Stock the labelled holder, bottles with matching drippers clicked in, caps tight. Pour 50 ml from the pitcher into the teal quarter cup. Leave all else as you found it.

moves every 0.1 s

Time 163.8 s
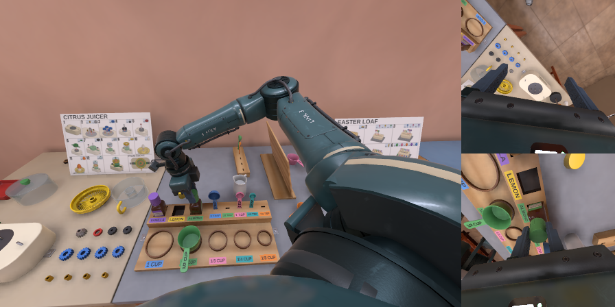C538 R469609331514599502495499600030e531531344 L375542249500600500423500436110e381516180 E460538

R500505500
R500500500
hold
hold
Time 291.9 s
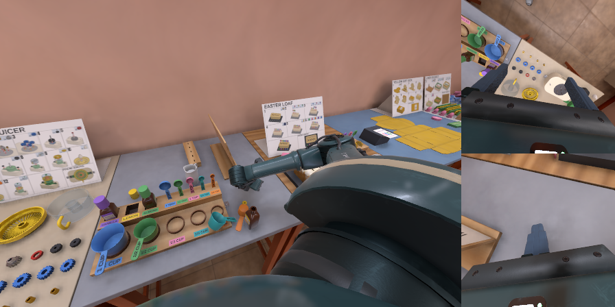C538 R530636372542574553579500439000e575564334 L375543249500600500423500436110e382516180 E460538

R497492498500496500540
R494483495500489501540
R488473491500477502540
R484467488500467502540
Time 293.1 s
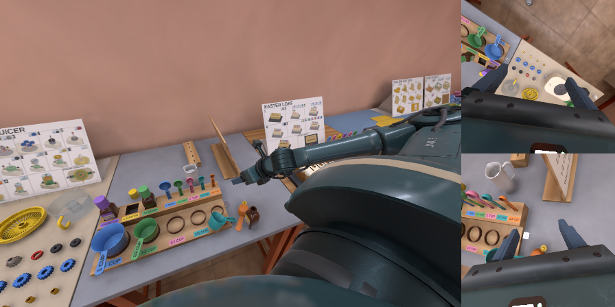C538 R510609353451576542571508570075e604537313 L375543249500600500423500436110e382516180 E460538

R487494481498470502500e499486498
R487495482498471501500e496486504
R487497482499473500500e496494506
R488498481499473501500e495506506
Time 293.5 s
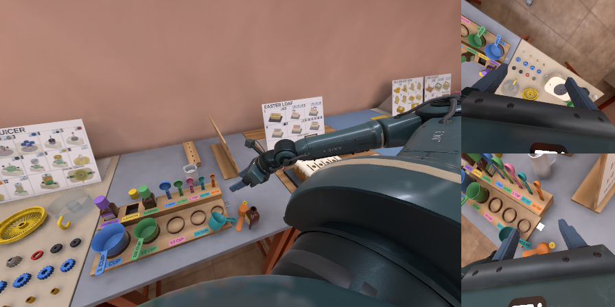C538 R505607345437576516537511592075e603532314 L375543249500600500423500436110e382516180 E460538

R486500477498469500500
R483503469497463500500
R481508464497460500500
R482512465498463500500
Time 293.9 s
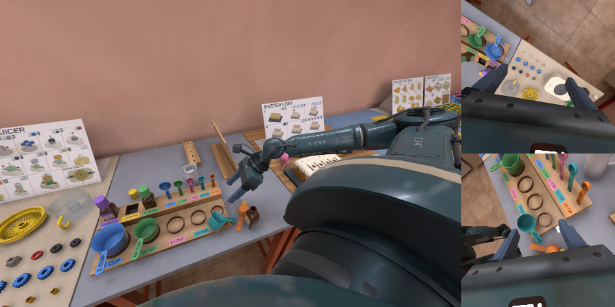C538 R498609333438576481487514598075e599542320 L375543249500600500423500436110e382516180 E460538

R485514471498471499500
R490512480499482499500
R494508488500491500500
R498504495
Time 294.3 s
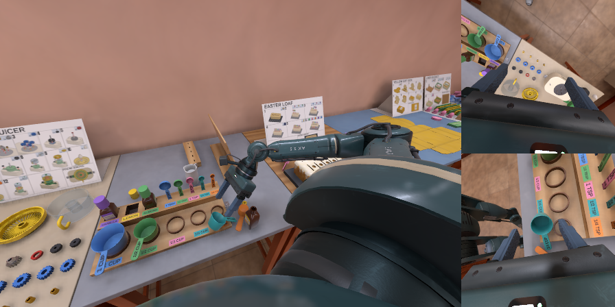C538 R493613323448576462458516589075e592552325 L375543249500600500423500436110e382516180 E460538

hold
hold
R498505499500500500500
R496512498501499501500
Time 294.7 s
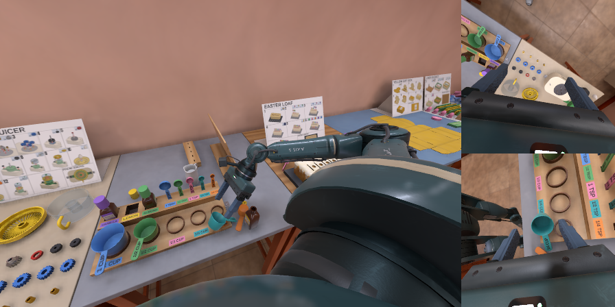C538 R493615323448576462458515589075e592553325 L375543249500600500423500436110e382516180 E460538

R494520496
R492524495501500501500
R492524495501500501500
R494521495
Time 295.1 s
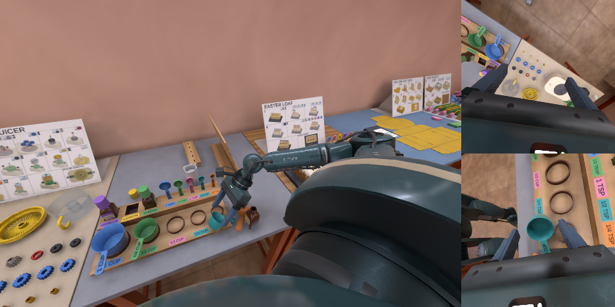C538 R490624321447576462457514589075e589559326 L375543249500600500423500436110e382516180 E460538

R496516497
R497511498
hold
hold
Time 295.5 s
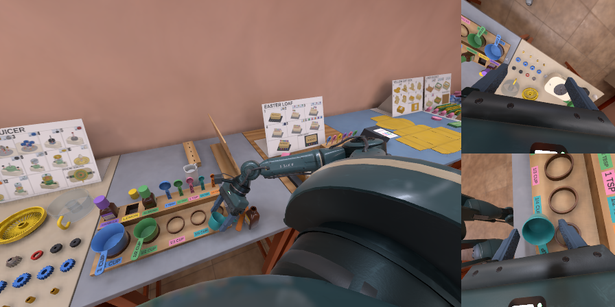C538 R488629320447576462457514589075e587562327 L375543249500600500423500436110e382516180 E460538

R500500500
hold
R500500500500500500460
R500500500500500500460
R500500500500500500460
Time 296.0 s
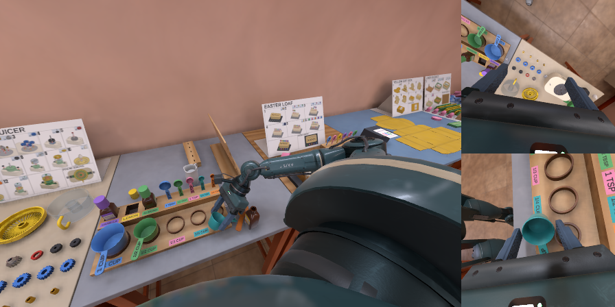C538 R488629320447576463457513589061e587562327 L375543249500600500423500436110e382516180 E460538

R500500500500500500460
R500500500500500500490
R500500500500500500490
R500498500500500500490
R500492501501502500500
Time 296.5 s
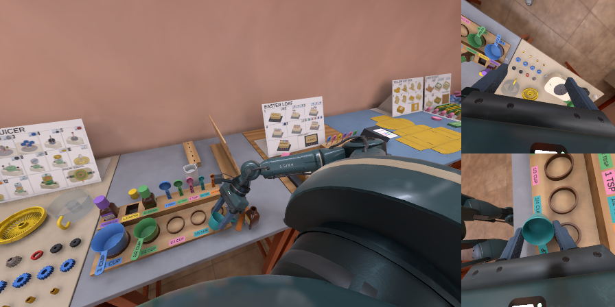C538 R488629320447576463457514589056e587562327 L375543249500600500423500436110e382516180 E460538

R498485502501505498500
R493485504502514494500
R488488506504523490500
R486492507505529488500
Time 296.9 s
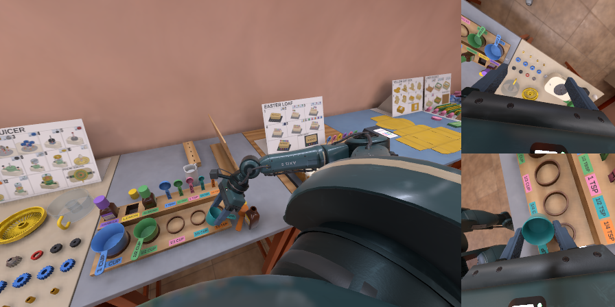C538 R486623322447582476476513596056e587560327 L375543249500600500423500436110e382516180 E460538

R485495507504532487500
R486498508502534487500
R487500509500535486500
R488501507498536485500e459523512
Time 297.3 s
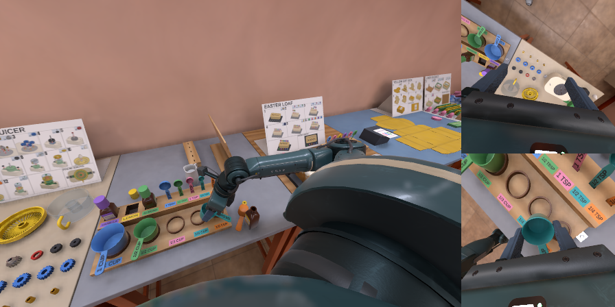C538 R480622325459591502525509596056e577567331 L375543249500600500423500436110e382516180 E460538

R488500506496536484500e454521512
R488500505495536485500e452518509
R488501503493536486500
R487503502491534488500
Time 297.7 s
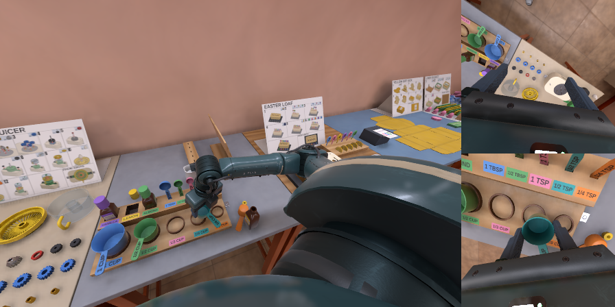C538 R475622327484598510572505569056e558576335 L375543249500600500423500436110e382516180 E460538

R486504502490532490500
R488507501492526492500
R493510500494518495500
R497508500497510498500
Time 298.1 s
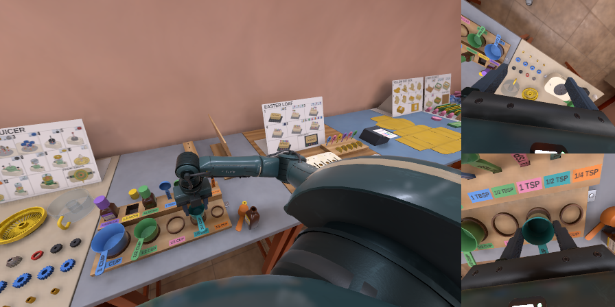C538 R470625327498600501593501537056e546580334 L375543249500600500423500436110e382516180 E460538

R499504500
R499501500500501500500
hold
hold
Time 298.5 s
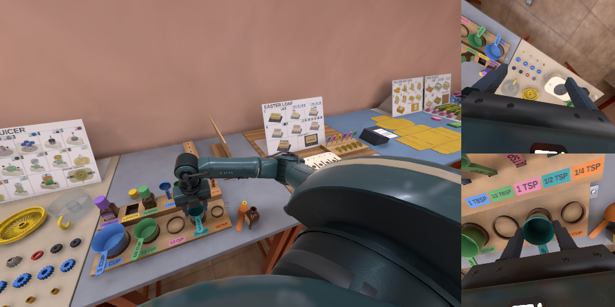C538 R469626327499600500594501533056e545581334 L375543249500600500423500436110e382516180 E460538

R501501500499500500500
R501503499499500499500
R501505499499500499500
R501505499499500499500
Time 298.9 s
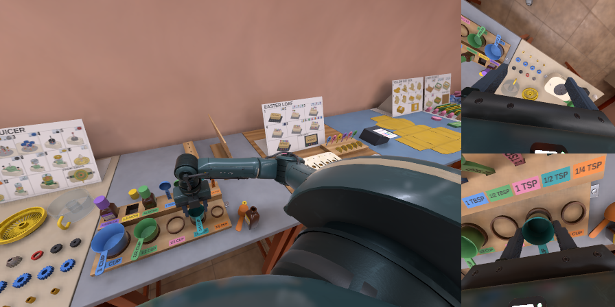C538 R470627327499600499594501533056e545581334 L375543249500600500423500436110e382516180 E460538

R501505500
R500505500
R500505500
R500505500
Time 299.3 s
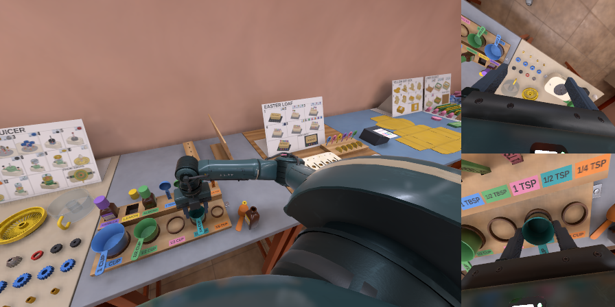C538 R470630327500600498595501533056e545582333 L375543249500600500423500436110e382516180 E460538

R500506500
R500506500
R500505500500500500490
R501503500500500499490
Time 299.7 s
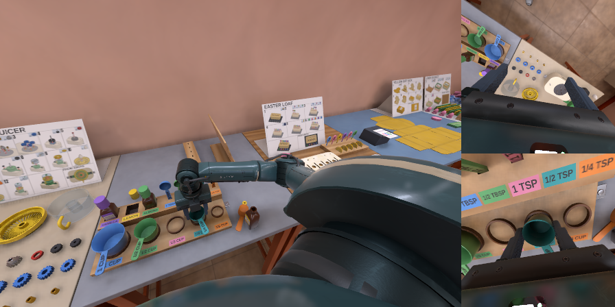C538 R470632327499600498594501533054e545582333 L375543249500600500423500436110e382516180 E460538

R501501500500500499490
hold
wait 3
R502501501
R503502501501500500500
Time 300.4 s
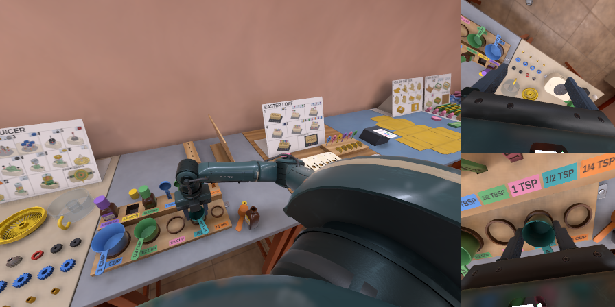C538 R470632327499600498594501533054e545583333 L375543249500600500423500436110e382516180 E460538

R503502501
R503503501
hold
R500500500500500500500
R502500501500500499500
hold
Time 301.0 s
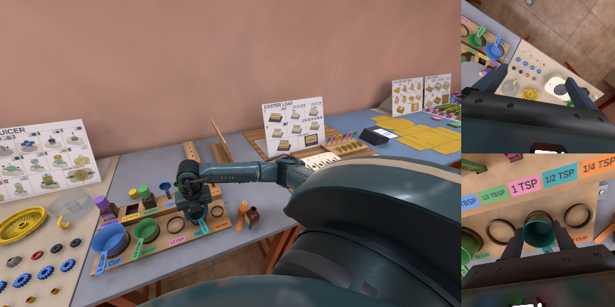C538 R470632327499600499594502533054e546583333 L375543249500600500423500436110e382516180 E460538

hold
hold
hold
R500500500500500500500
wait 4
R500500500500500500515
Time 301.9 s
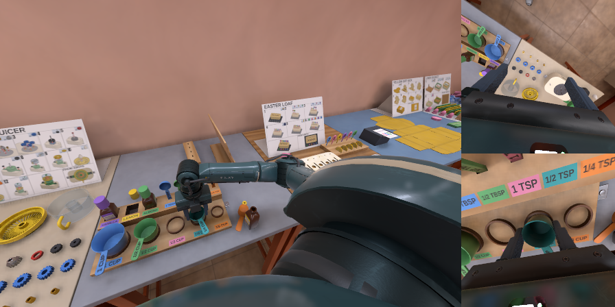C538 R470633327499600499594502533055e546583333 L375543249500600500423500436110e382516180 E460538

hold
hold
hold
R501497500
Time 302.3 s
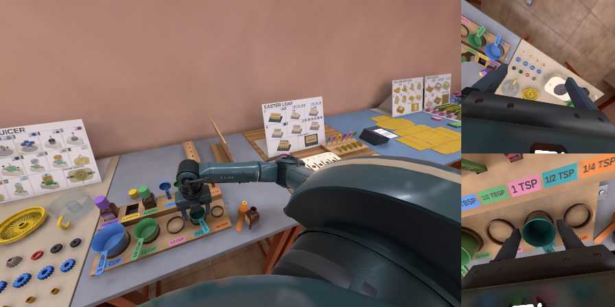C538 R470632327499600499594502533069e546583333 L375543249500600500423500436110e382516180 E460538

R502493501500500499500
R502487501
R501480500
R509475500501493500500
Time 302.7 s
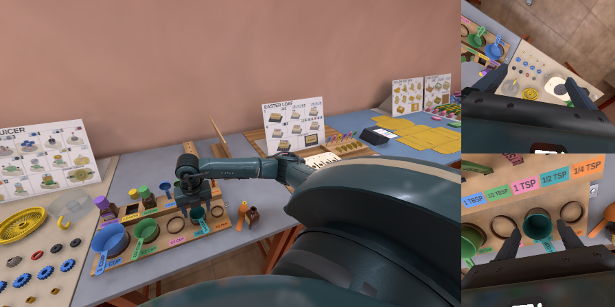C538 R471626327499600499594501534069e545581334 L375543249500600500423500436110e382516180 E460538

R525473500503481501500
R538478499504471501500
R542485499504464502500
R541491498503460503500
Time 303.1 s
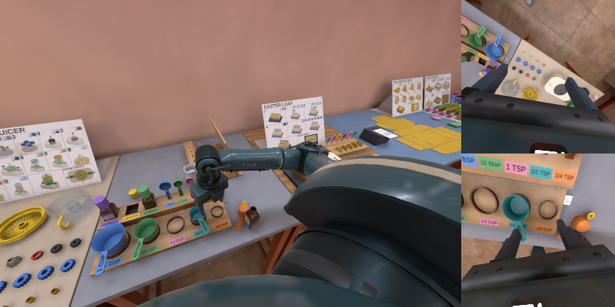C538 R486618327496600504570500572069e559573336 L375543249500600500423500436110e382516180 E460538

R538493498502459503500
R536493498502459504487
R535492498502459505500
R537491497501460505500
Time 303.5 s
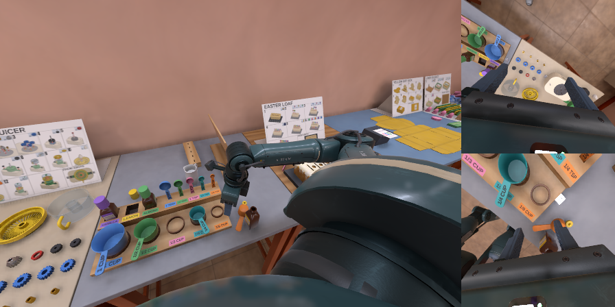C538 R502614326488599502517500599056e581561331 L375543249500600500423500436110e382516180 E460538

R539491496500460504500
R538490497500464504500
R535490497499471504500
R529492498499480502500
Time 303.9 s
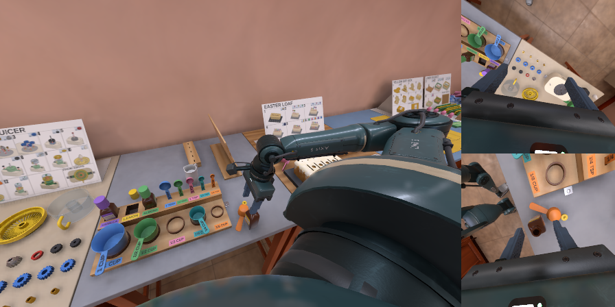C538 R517610324483598495470500595056e599542320 L375543249500600500423500436110e382516180 E460538

R520494499499489501500
R511496499500495500500
R505499499500498500500
hold
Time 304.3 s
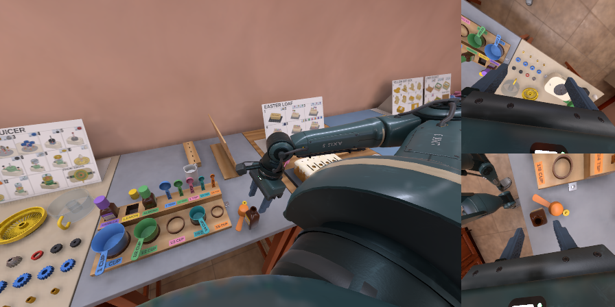C538 R522609324482598493463500593056e603535315 L375543249500600500423500436110e382516180 E460538

hold
hold
R498507500499499500500
R497516500499497501500
R497527499
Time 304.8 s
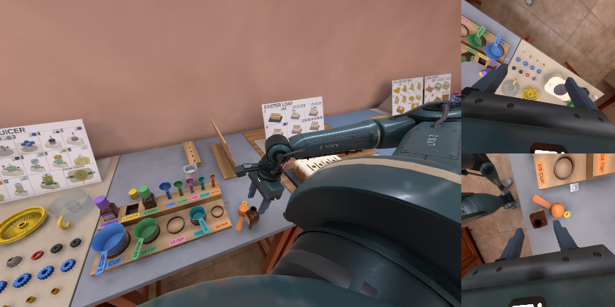C538 R521612324482598492461500592056e602537316 L375543249500600500423500436110e382516180 E460538

R497533499500498500500
R497534498
R497529498
R498522498
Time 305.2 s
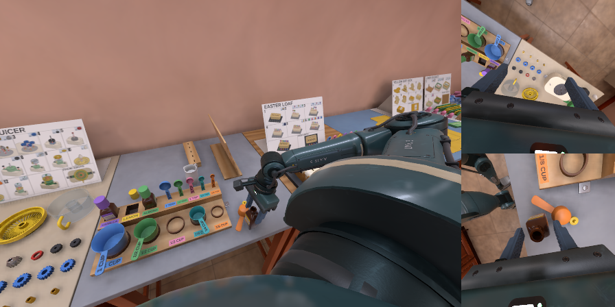C538 R520626323482598492459501591056e599543320 L375543249500600500423500436110e382516180 E460538

R499514500
R500507500
hold
hold
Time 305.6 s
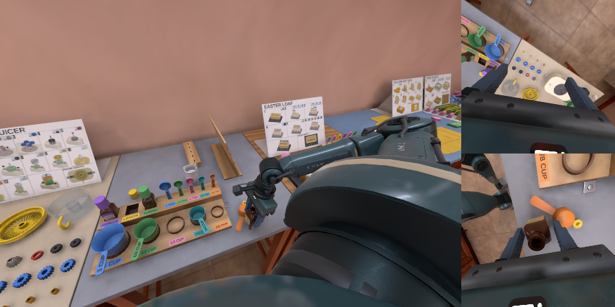C538 R520630323482598492459500591056e598546321 L375543249500600500423500436110e382516180 E460538

hold
R500500500500500500460
R499500500500500500460
R499500500500500500460
R500500500500500500460
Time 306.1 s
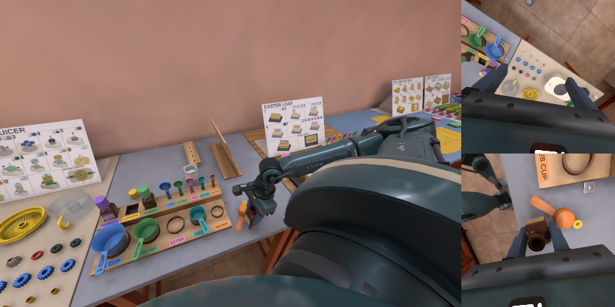C538 R519630323482598492459500591040e598546321 L375543249500600500423500436110e382516180 E460538

R500500500500500501490
R500500500500500500490
R500495500500500500490
R500487501
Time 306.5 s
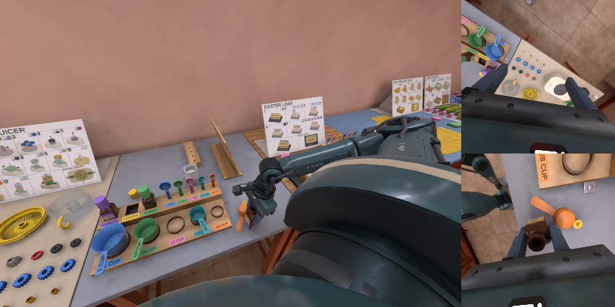C538 R519629323482598492459500591040e598545321 L375543249500600500423500436110e382516179 E460538

R496473501500502500500
R491459501500506500500
R480450502500510500500
R467448503500513500500
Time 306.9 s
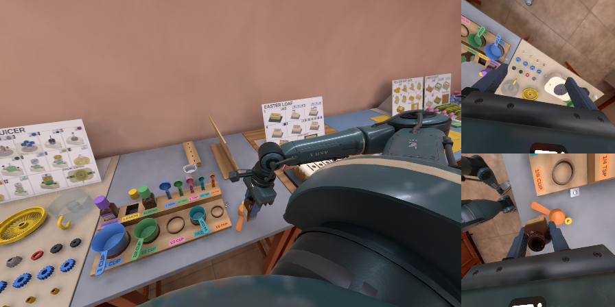C538 R515614324481598493467500594040e598543321 L375543249500600500423500436110e381516180 E460538

R455450504500516500500
R447455505500519500500e448534537
R442461505500522500500
R438466505500524500500
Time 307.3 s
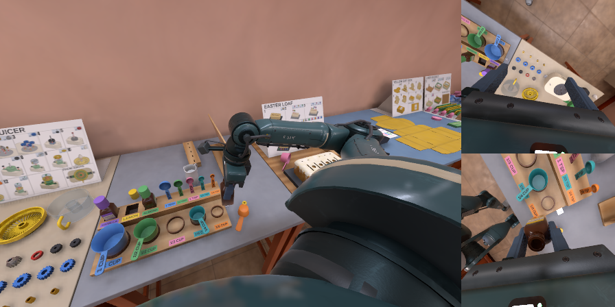C538 R494594325481598498494500600040e578556334 L375543249500600500423500436110e382516180 E460538

R436471505500525500500
R434475505500526501500e421499519
R433480505500527501500e428483513
R432483505500528501500e430475506
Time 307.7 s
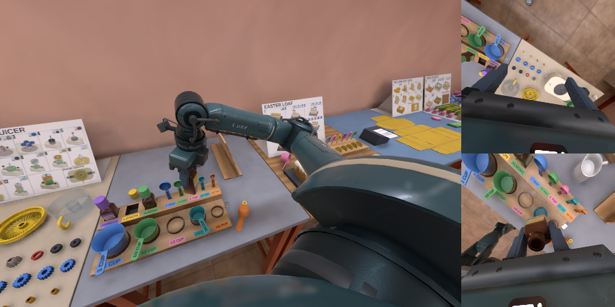C538 R466583328482598505531501595040e544556343 L375543249500600500423500436110e382516180 E460538

R432488505500528500500e431479498
R431492505500527501500
R431499506501526501500
R431506506501525501500
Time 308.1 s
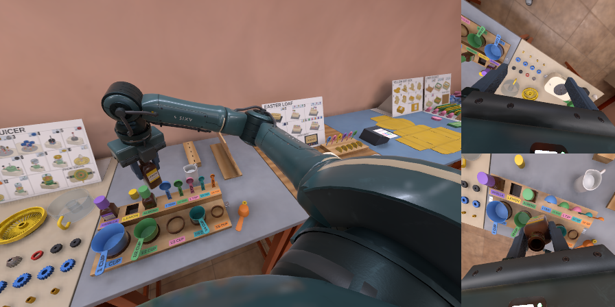C538 R437579330486598512566500575040e515549340 L375543249500600500423500436110e382516180 E460538

R434517505500524501500
R439530504500523501500
R452544504501520501500
R469556503501517501500
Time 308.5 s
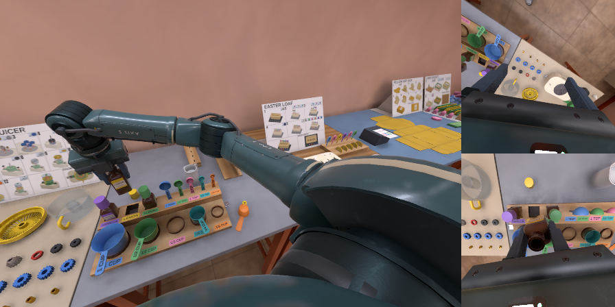C538 R412590331491598517587500549040e491549326 L375543249500600500423500436110e382516180 E460538

R484559502500513501500
R493553501500510501500
R498541501500506501500
R500528501500503500500
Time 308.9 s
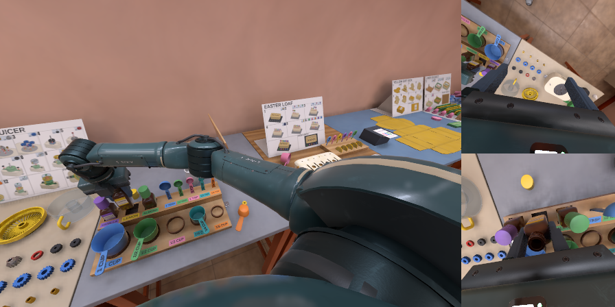C538 R407611332493598518594500535040e487558319 L375543249500600500423500436110e382516180 E460538

R501516501500502500500
hold
hold
hold
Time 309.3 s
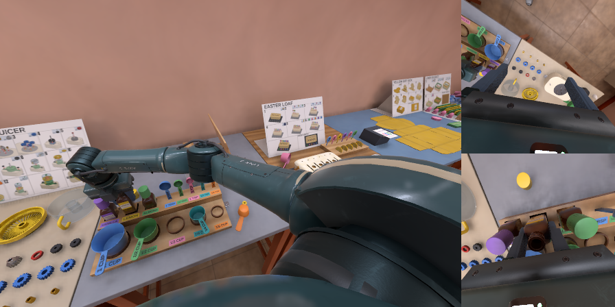C538 R407616332493598519594500533040e486560318 L375543249500600500423500436110e382516180 E460538

R500501500
R500503501500499500500
R501505501
R501504501
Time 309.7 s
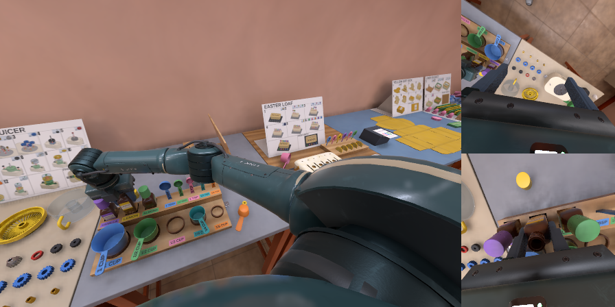C538 R408617332493598518594500534040e487560318 L375543249500600500423500436110e382516180 E460538

R501504500
R500503500
R500503500
R500504500
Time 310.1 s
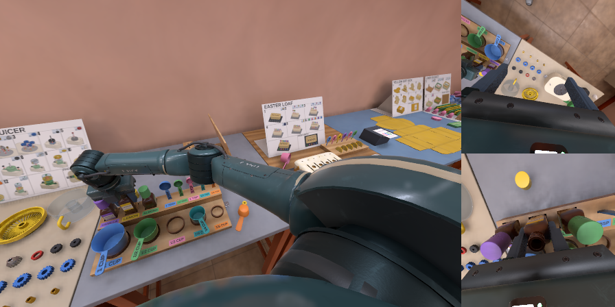C538 R408619332493598519594500534040e487561318 L375543249500600500423500436110e382516180 E460538

R500505500
R500505500
R500505500
R500505500
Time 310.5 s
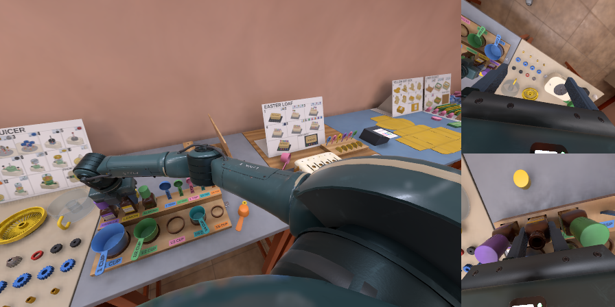C538 R408621332493598519594500534039e487562318 L375543249500600500423500436110e382516180 E460538

R500505499
R500505499
R500505500
R501506500
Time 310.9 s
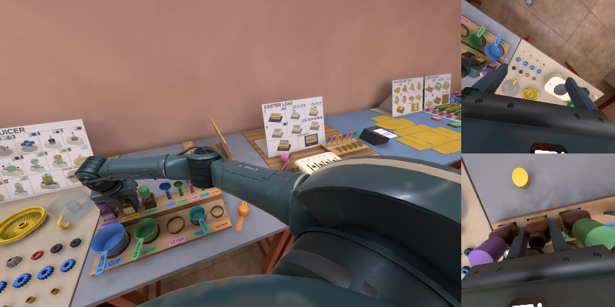C538 R408624332493598519594500534039e486563317 L375543249500600500423500436110e382516180 E460538

R501505500
R500504500
R500506500
R500500500
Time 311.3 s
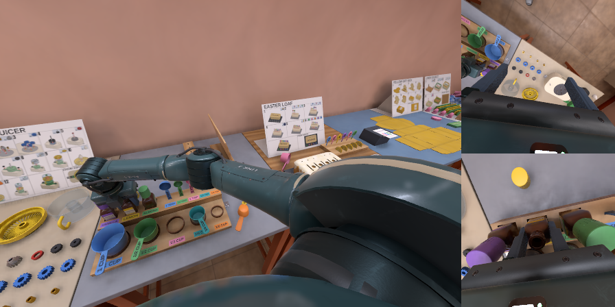C538 R407624333493598519594500534039e486564317 L375543249500600500423500436110e381516180 E460538

hold
hold
hold
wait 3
R500503500
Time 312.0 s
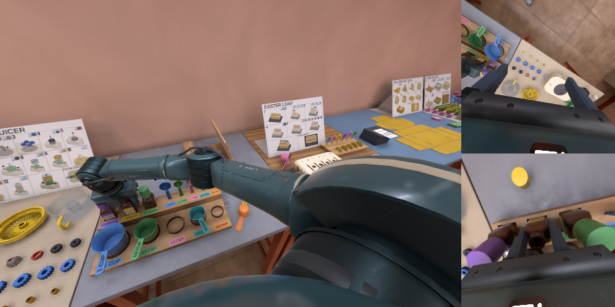C538 R408624332493598519594500534039e486563317 L375543249500600500423500436110e382516180 E460538

R501505499
R501507499
R501508500
R500500500500500500500
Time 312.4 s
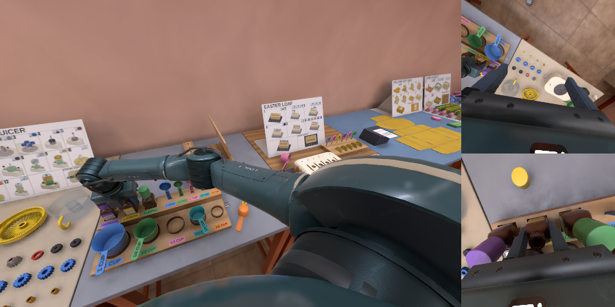C538 R407624333493598520594500534039e486564317 L375543249500600500423500436110e381516180 E460538

hold
R500500500499500500500
hold
hold
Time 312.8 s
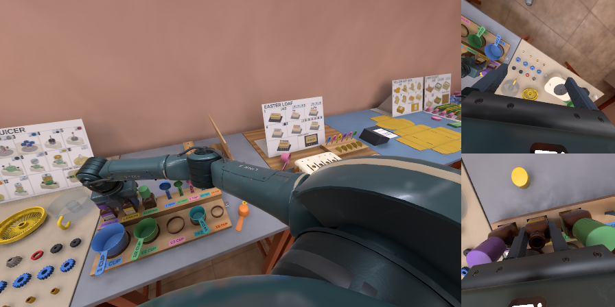C538 R408624332493598519594500534039e486564317 L375543249500600500423500436110e382516180 E460538

hold
R500501500500500499511
hold
hold
